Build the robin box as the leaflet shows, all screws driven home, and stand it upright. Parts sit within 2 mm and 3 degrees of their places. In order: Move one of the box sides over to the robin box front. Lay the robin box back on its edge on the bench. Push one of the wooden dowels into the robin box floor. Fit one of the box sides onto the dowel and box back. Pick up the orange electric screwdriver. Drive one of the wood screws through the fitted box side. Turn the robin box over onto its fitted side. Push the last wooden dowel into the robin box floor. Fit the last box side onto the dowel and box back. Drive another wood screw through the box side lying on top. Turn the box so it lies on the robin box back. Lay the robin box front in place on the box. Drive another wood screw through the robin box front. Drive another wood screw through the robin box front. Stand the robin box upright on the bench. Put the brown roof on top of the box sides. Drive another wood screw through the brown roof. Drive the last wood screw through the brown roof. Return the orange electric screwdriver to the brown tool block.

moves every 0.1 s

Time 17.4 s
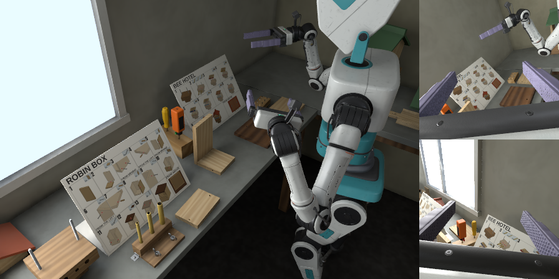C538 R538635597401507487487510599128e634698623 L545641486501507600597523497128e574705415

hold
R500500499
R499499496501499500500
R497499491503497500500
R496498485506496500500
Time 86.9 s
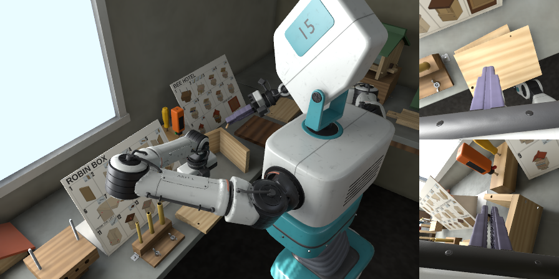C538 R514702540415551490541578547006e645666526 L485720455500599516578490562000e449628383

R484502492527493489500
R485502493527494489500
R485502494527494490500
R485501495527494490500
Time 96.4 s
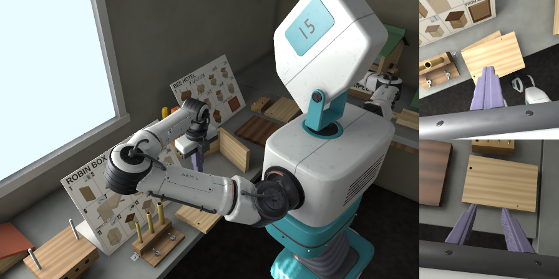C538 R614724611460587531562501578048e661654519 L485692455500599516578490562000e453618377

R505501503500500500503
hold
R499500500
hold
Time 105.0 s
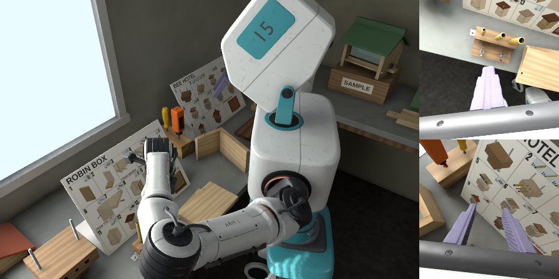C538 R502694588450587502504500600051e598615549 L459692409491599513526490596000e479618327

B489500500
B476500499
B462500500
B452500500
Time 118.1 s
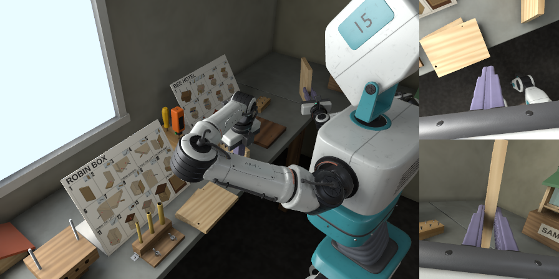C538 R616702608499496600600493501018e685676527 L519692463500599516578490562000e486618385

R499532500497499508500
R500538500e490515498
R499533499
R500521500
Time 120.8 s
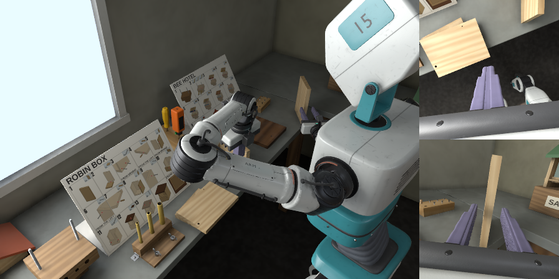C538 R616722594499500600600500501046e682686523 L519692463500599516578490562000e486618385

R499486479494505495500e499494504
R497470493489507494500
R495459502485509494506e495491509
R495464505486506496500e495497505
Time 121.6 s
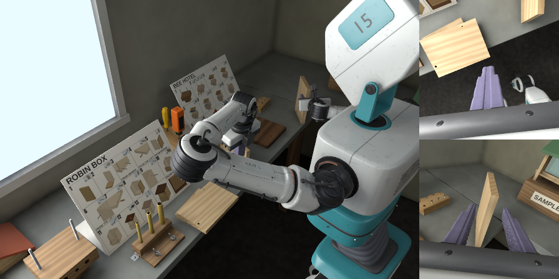C538 R612700591512531594599489491052e678689522 L519692463500599516578490562000e486618385

R499479510491501501500e468544476
R501480514489500503500e452545473
R503482516487499503500e439534478
R503483516487499503500e432517488
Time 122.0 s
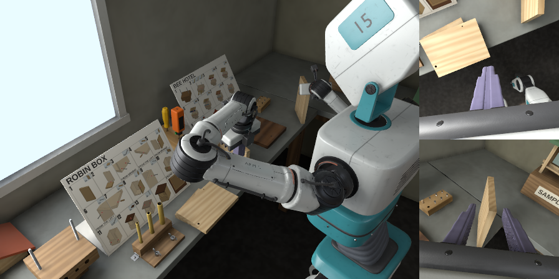C538 R612692596510548587599491493052e658707513 L519692463500599516578490562000e486618385

R505488522485498504500e426502496
R506495526483496505500e430488504
R505502522486495505500e451483507
R504503516491497504500e472485507
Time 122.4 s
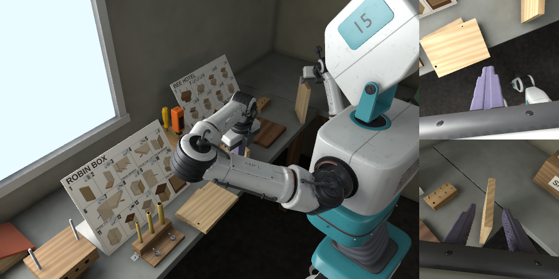C538 R614690606500568573600499501052e630704514 L519692463500599516578490562000e486618385

R503501509e487492504
R501499503500500500500
hold
hold
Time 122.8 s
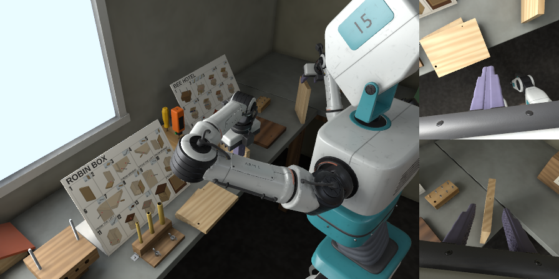C538 R615690608498571571600500502052e626702515 L519692463500599516578490562000e486618385

hold
hold
R500508507e495501496
R500517514e489501493
R500520518e484499492
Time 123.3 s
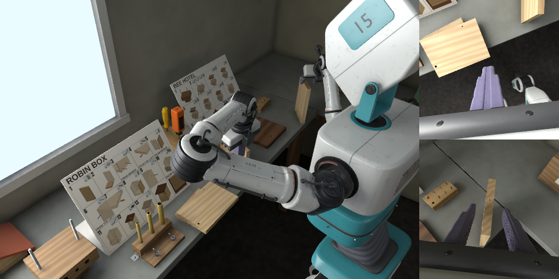C538 R615694611499571571600500502052e624702514 L519692463500599516578490562000e486618385

R500520519e482496493
R499520520e481494495
R499519520e482493497
R499518518e486493499
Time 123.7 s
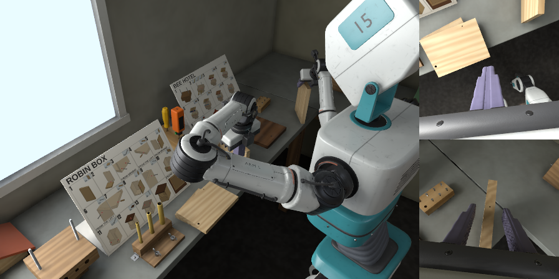C538 R615703620498571571600500502052e616699512 L519692463500599516578490562000e486618385

R500515515e490493499
R500508508e494496500
hold
R500500500
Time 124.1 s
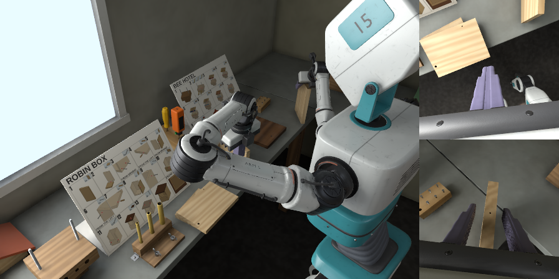C538 R615707624499571571600500502052e613698512 L519692463500599516578490562000e486618385

R500499500500500500460
R500500500500500500460
R501500500500500500460
hold
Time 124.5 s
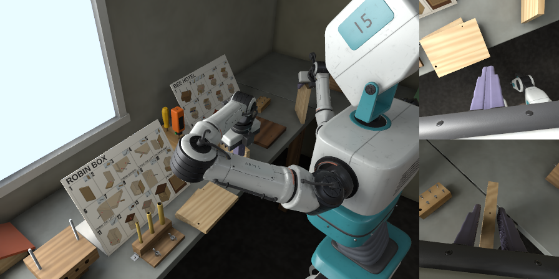C538 R615707624499571571600500502022e613698512 L519692463500599516578490562000e486618385

R500500500500500500467
hold
hold
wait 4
R497490499501500498500e491494499
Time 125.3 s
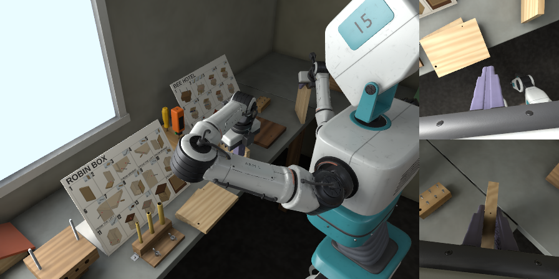C538 R615707624499571571600500502018e613698512 L519692463500599516578490562000e486618385

R493480498503499496500e484491496
R482475493507497492500e484497488
R471476487511495487500
R460475481514492483500
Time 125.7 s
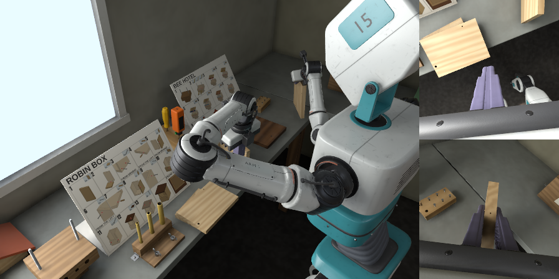C538 R605697620505561579598483507018e607697506 L519692463500599516578490562000e486618385

R453475476515489481500e499519472
R450478472515486480500e505521474
R450482469514484480500e506519474
R450486466513483481500e508518473
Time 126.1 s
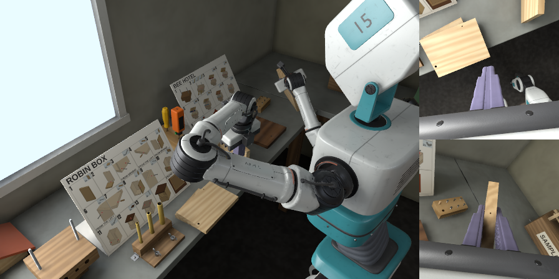C538 R583687607502540592585450519018e607705494 L519692463500599516578490562000e486618385

R450490462512481482500
R451494460512480483500
R452497458511479484500
R454501455511478486500
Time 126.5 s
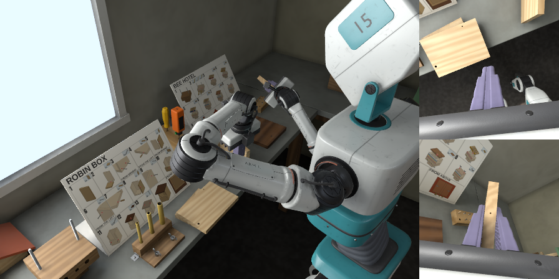C538 R560685589482526595561427531018e613713483 L519692463500599516578490562000e486618385

R456504453511478487500
R457506452511477488500e532515495
R459508450511476489500e535513504
R462512448511476490500e535510504
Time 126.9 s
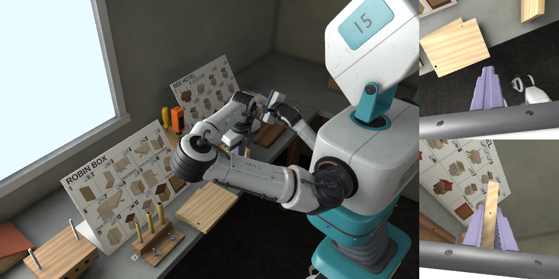C538 R541689567452516587534413535018e626719479 L519692463500599516578490562000e486618385

R464513447511476491500
R465514446512476492500
R468515445512475493500
R470517443512475495500
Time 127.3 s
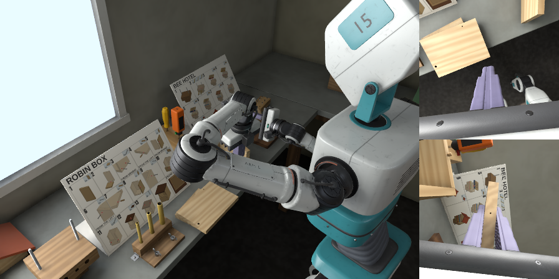C538 R525695542425509565511404527018e640722481 L519692463500599516578490562000e486618385

R473518443513475496500
R475519442514475497500
R478519443514476498500e517492528
R483516450513479499500e511489531
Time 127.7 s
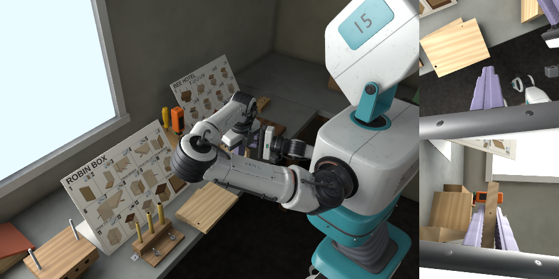C538 R514704516406502535501400509018e650720490 L519692463500599516578490562000e486618385

R487515460511483500500e505490524
R492516476507489500500e502496508
R496516489503495500500e501502496
R499509497502498500500e501502496
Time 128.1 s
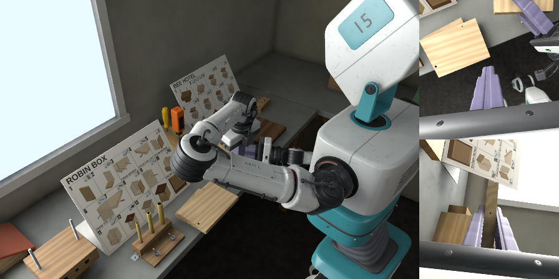C538 R511711506402500520500400501018e651718494 L519692463500599516578490562000e486618385

Re501501498
hold
hold
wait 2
R500499501
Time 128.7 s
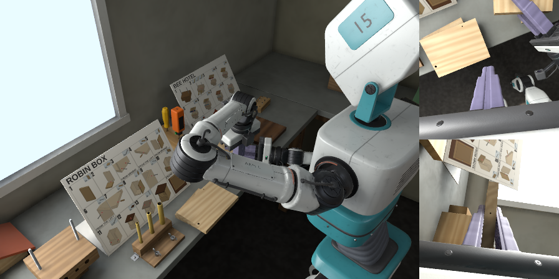C538 R511711506402500520500400500018e652719494 L519692463500599516578490562000e486618385

R500498501
hold
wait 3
L501500501500501500500
L504500502501502499500
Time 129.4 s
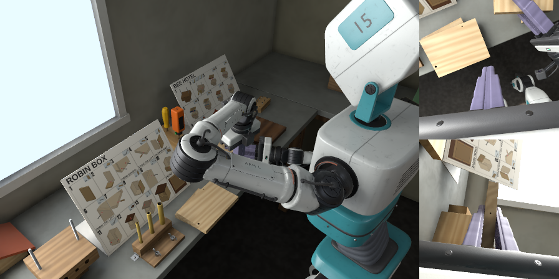C538 R511711506402500520500400500018e652718494 L519692463500599516578490561000e486618385

L506501503501504498500
L508501504501505497500e497509504
L511501505502506496500e496512503
L513501506502508496500e495513503
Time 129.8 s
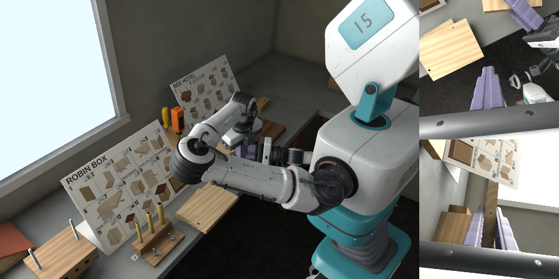C538 R511711506402500520500400500018e652718494 L523693465506598518582485555000e485621386

L515501507503509495500e495515504
L516501508504510494500e495518503
L517500509505511494500e495519502
L518498509505512493500e495520502
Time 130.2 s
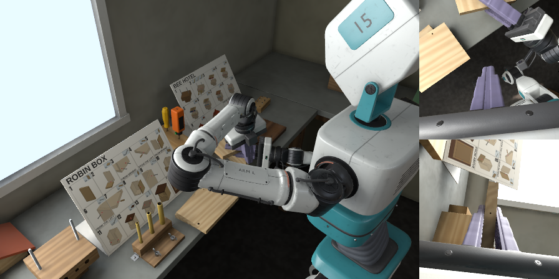C538 R511711506402500520500400500018e652718494 L530693468517596521588475541000e483628388

L519497509506512493500e495523502
L519497510507512492500e496525503
L518496510508513492500e496527500
L517494510510512492500e498529500
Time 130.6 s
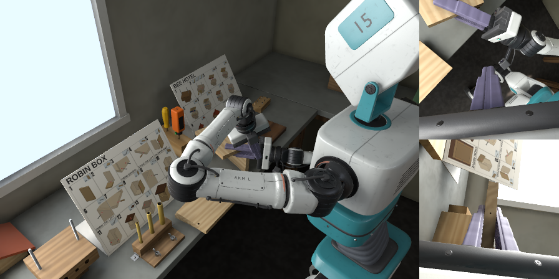C538 R511711506402500520500400500018e652718494 L539691472533591526590462520000e481639389

L515493510511512491500e498529497
L513492509512511491500e500529494
L510491509512510492500e501532495
L506490508513509492500e503532494
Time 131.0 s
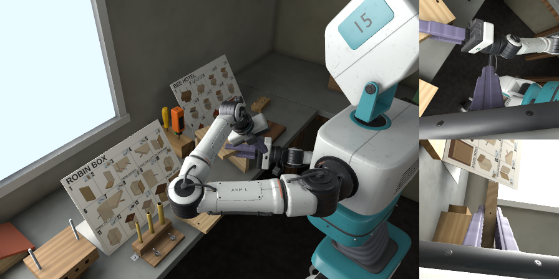C538 R511711506402500520500400500018e652718494 L544688477549580534586449497000e481653388

L502490508514508492500e504532489
L498490507515507493500e506532488
L495491506516506494500e508532487
L490493505516504495500e510532485
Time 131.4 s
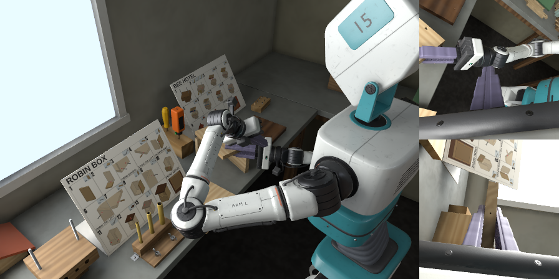C538 R511710506402500520500400500018e652718494 L544683480562565544578443475000e483667382

L486494504515502496500e511530484
L482495502515500497500e512526481
L478497500515499498500e513523479
L475500497514498500500e514522479
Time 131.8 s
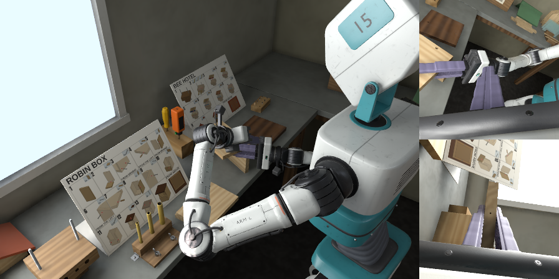C538 R511711506402500520500400500018e652718494 L536681481565550557575447461000e489679374

L474502495513497501500e515520478
L472504493512496502500e516517478
L470506491512495504500e516514477
L470507489511495505500e516512477
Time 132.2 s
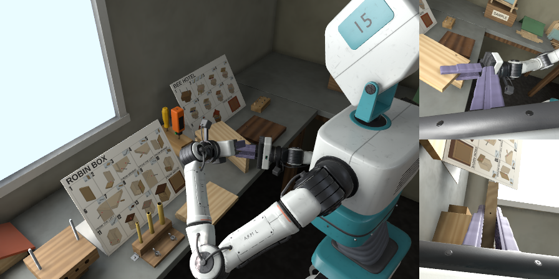C538 R511711506402500520500400500018e652718494 L523683478560539570579457456000e496687363

L470508487509495505500e516510478
L470509485508494506500e516507479
L471510484507494507500e515505479
L473510483505495507500e514503480
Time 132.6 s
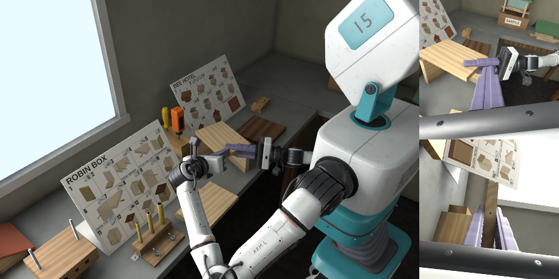C538 R511711506402500520500400500018e652718494 L509687472550534579586471458000e503690353

L474510482504495508500
L476509482504495508500
L478509482503495508500
L480508483502496508500e510497484
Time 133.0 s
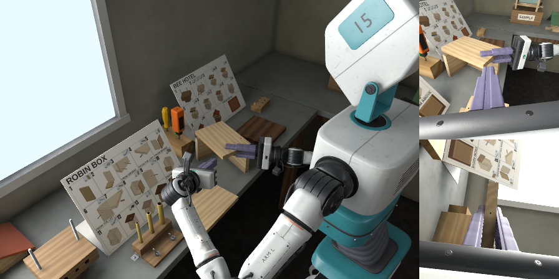C538 R511711506402500520500400500018e652718494 L498691464540534585592484464000e509691345

L482507484501496507500e508494485
L484506485501497506500e508495487
L486506486501498506500e507497490
L489505488500498505500e506497491
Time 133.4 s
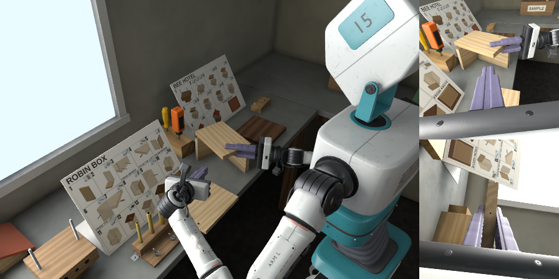C538 R511711506402500520500400500018e652718494 L490694457532536588594494468000e512689340

L491504490500498504500e505497492
L493502492500499504500e504497494
L495502494500499503500e503498496
L497501497
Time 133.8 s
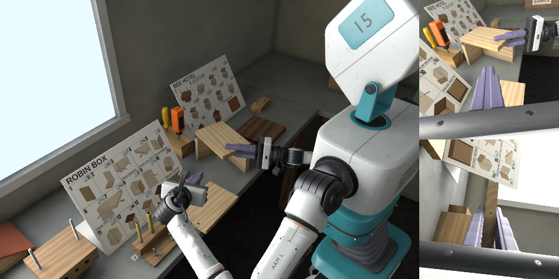C538 R511710506402500520500400500018e652718494 L487695453528537588595500470000e514688337

hold
hold
hold
R500501500501500501500
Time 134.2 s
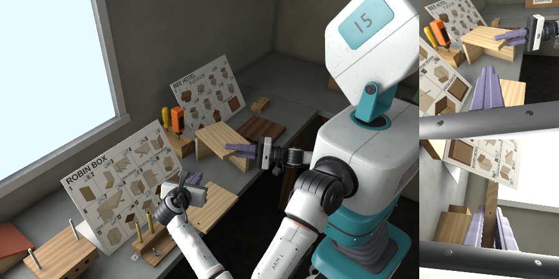C538 R511711506402500520500400500018e652718494 L487695453528537589595500470000e514688337

R500502500
R500502500
hold
hold
hold
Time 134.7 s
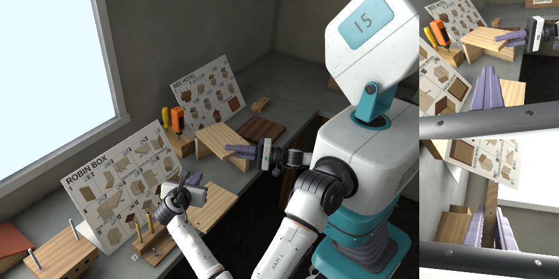C538 R511712506402500520500400500018e652719493 L487695453528537588595500470000e514688337

R500499500501499501500
hold
R499502500
R499506499
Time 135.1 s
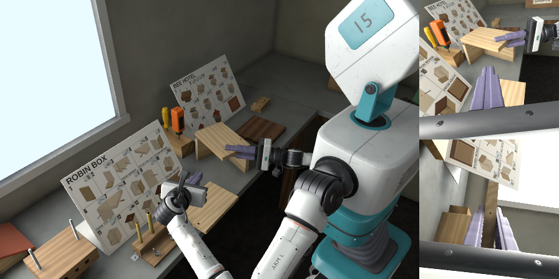C538 R510712506402499519501400499018e652719493 L487695453528537588595500470000e514688337

R500508499
R500508500
R500506500
hold
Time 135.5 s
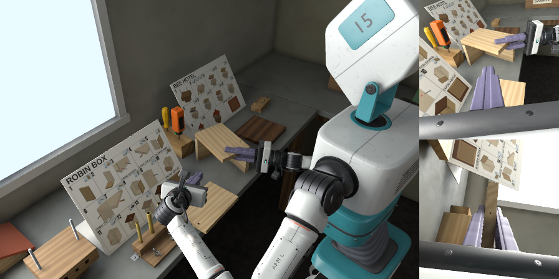C538 R510714506402498520502400498018e651720488 L487695453528537589595500470000e514688337

hold
L501501513498500501500
L502502528495501502500
L503502538494502502500
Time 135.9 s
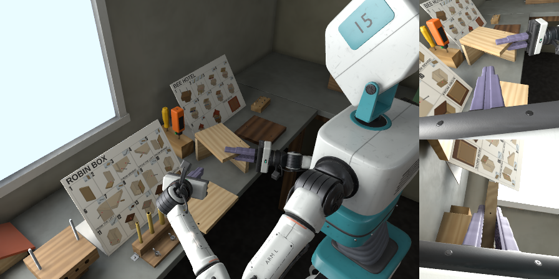C538 R510714506402498520502400498018e651720488 L488696461528542586595500469000e509685339

L502502541493501502500e468489529
L501503544492501503500e474507544
L502503550492501503500e479519559
R500503500 L504502555492501503500e480514566
